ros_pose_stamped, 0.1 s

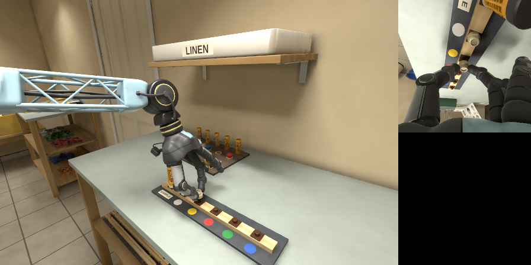R 597 -46 69, 21 -27 -94, 86 51 4, 15, tips 0 -22 176, 30 114 166, 0 17 178, -30 106 171. Camera 358 -481 416, 48 81 -33, 85 -52 -5
pose: {position: {x: 0.5967, y: -0.0461, z: 0.0689}, orientation: {x: 0.493, y: 0.853, z: -0.067, w: 0.159}}
gripper: {position: 0.0154}
thumb: {thumb_x: 0.0000, thumb_y: -0.0221, thumb_z: 0.1759}
index: {index_x: 0.0303, index_y: 0.1141, index_z: 0.1660}
middle: {middle_x: 0.0000, middle_y: 0.0165, middle_z: 0.1783}
ring: {ring_x: -0.0303, ring_y: 0.1063, ring_z: 0.1705}

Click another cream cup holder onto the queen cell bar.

pose: {position: {x: 0.5974, y: -0.0463, z: 0.0666}, orientation: {x: 0.493, y: 0.853, z: -0.067, w: 0.159}}
gripper: {position: 0.0004}
thumb: {thumb_x: 0.0000, thumb_y: -0.0164, thumb_z: 0.1739}
index: {index_x: 0.0303, index_y: 0.1140, index_z: 0.1661}
middle: {middle_x: 0.0000, middle_y: 0.0084, middle_z: 0.1755}
ring: {ring_x: -0.0303, ring_y: 0.1062, ring_z: 0.1705}
